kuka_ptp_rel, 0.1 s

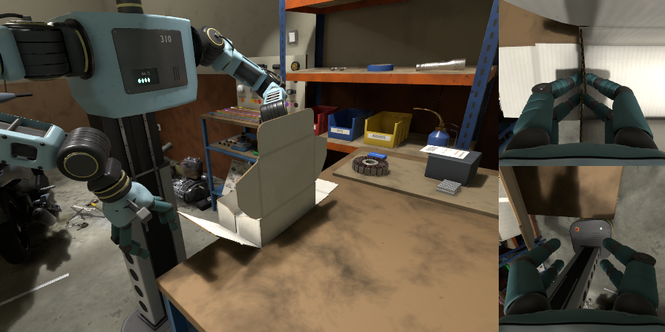R joints 83 82 -119 135 -104 48 -32, 294 -209 920, 1 35 -94, -12 -93 -35, 58, tips 18 -37 131, 19 37 131, -19 37 131, -19 -37 131. L joints 32 53 -63 120 -143 76 -35, 417 180 888, 30 -4 -95, -13 -99 0, 0, tips 17 10 130, 19 -4 128, -19 -7 129, -19 7 129. Torso joints 796. Base. Camera 742 -449 1257, -56 73 -39, 80 59 -6

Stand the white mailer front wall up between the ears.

R: PTP_REL {A1 0.23, A2 -0.60, A3 1.17, A4 -0.45, A5 2.34, A6 -0.44, A7 -1.07}
R: GRIP(58.3)
L: PTP_REL {A1 -0.05, A2 0.08, A3 -0.01, A4 0.17, A5 -0.08, A6 0.03, A7 0.10}
